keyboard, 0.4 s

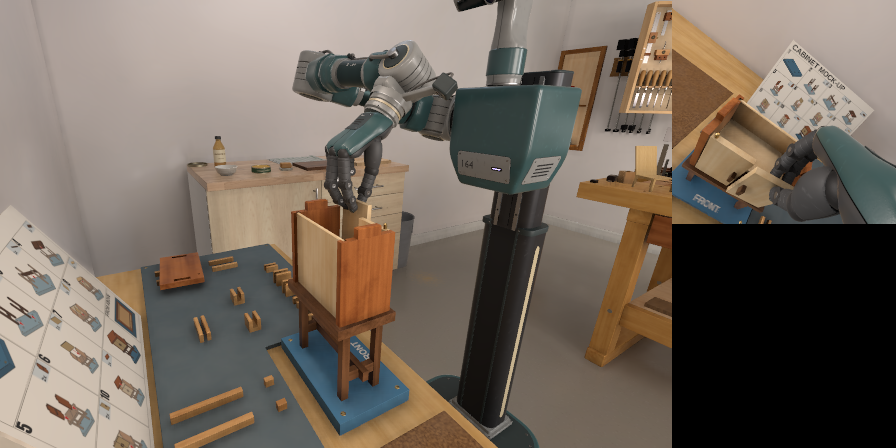R 32 142 531, 1 100 -2, -86 0 -51, 4, tips 15 37 125, 24 56 125, 7 57 125, -10 42 57, -22 41 52. Base. Camera 418, 1 32 95, 100 -2 0

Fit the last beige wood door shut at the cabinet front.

> a1 f2 s1 x4
